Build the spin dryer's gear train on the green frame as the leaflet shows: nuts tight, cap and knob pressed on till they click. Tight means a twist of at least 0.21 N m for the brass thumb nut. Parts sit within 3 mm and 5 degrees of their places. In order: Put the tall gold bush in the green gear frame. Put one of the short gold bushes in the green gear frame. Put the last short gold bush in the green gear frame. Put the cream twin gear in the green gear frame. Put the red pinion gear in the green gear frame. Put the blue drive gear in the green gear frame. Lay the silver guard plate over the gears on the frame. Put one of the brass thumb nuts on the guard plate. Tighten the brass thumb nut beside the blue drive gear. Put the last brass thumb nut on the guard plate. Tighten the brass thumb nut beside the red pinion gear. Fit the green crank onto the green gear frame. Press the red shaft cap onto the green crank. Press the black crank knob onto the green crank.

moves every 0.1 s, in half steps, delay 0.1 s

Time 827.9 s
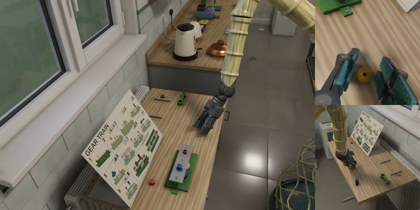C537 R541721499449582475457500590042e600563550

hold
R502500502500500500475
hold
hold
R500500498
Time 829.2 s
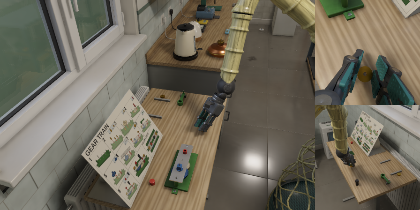C537 R541714499451582471449500586027e606557555

R474446444500468498500
R461470416500464498500
R456484403498464500500
R454486404498464500500
R456484403498464500500
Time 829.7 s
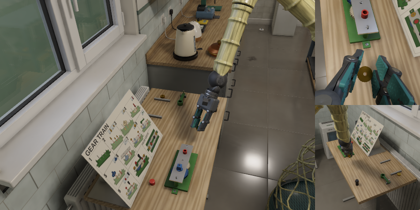C537 R532703479463583458425500566027e603559553

R456484401498464500500
R455486399498464502500e459554491
R454486402498464502500e455562491
R454486404498464500500
R456486403498464500500
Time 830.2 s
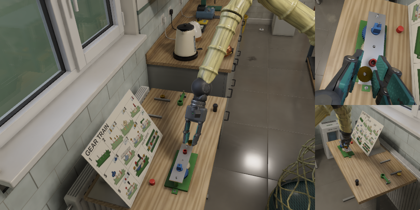C537 R520698452480583448407500536027e592574548

R456486401498464500500
R456488401498466500500
R457502407498470500500e459578443
R461516414498476500500e464578438
R472528437498488502500e472562449
